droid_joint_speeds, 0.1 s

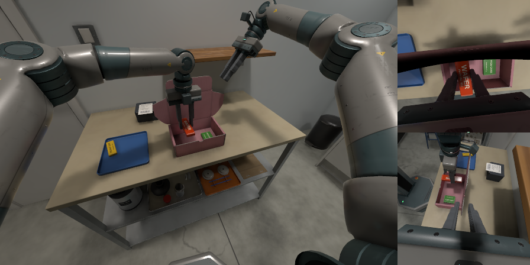R joints 116 33 -112 47 -34 95 -81, 730 -263 278, -7 58 -81, 99 12 0, 26. L joints 109 4 -102 77 -69 85 -101, 631 -64 114, -1 0 -100, 17 -99 0, 38. Torso joints 530. Base. Camera 140 -19 485, 74 -16 -65, -21 -98 0

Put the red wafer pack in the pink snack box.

[0.00, 0.00, 0.00, 0.00, 0.00, 0.00, 0.00, 0.80, -0.05, -0.15, -0.01, -0.23, 0.00, 0.01, -0.07, 0.72, 0.000, 0.000, 0.000, 0.00]
